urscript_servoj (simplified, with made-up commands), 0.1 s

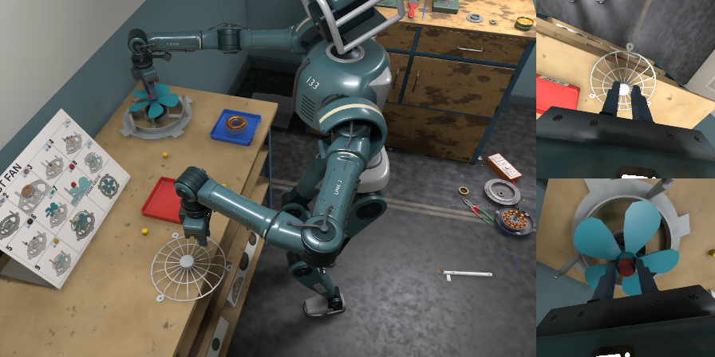R joints 79 22 -57 37 -119 98 161, 639 -299 111, 1 0 -100, -48 88 0, 34. L joints 85 71 -79 105 -90 96 -158, 429 366 149, 0 0 -100, 20 98 0, 20. Torso joints 416. Base. Camera 299 988 1065, -4 -66 -75, -100 8 -2
right: servoj([1.3819, 0.3890, -1.0022, 0.6385, -2.0747, 1.7038, 2.8070])
right: rq_move(175)
left: servoj([1.4802, 1.2350, -1.3775, 1.8275, -1.5695, 1.6835, -2.7531])
left: rq_move(209)
set_torso([0.416])
set_base([0.000, 0.000, 0.0000])

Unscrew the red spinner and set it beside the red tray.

right: rq_move(254)
set_base([0.000, 0.000, 0.0002])
